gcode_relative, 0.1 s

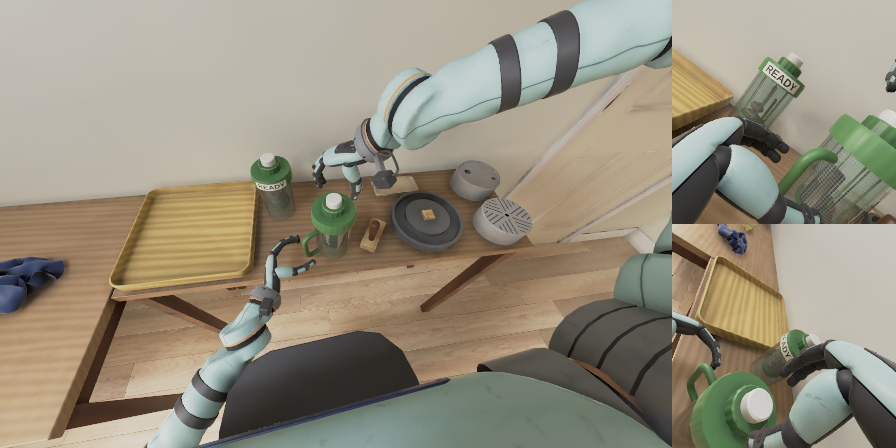R 416 -88 239, 0 0 -100, 63 77 0, 59, tips 13 3 104, 18 76 105, 4 75 105. L 372 0 91, 38 -92 -9, -92 -38 0, 60, tips 12 -3 104, 18 -76 105, 3 -75 105. Base. Camera 119 -16 562, 55 -13 -82, -21 -98 2

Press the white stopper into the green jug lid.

T1 G91 G1 X-9.7 Y-13.9 Z0.7 A0.0 B0.0 C0.0 S59.8
T2 G91 G1 X-4.4 Y10.6 Z0.7 A0.0 B0.0 C0.0 S60.3
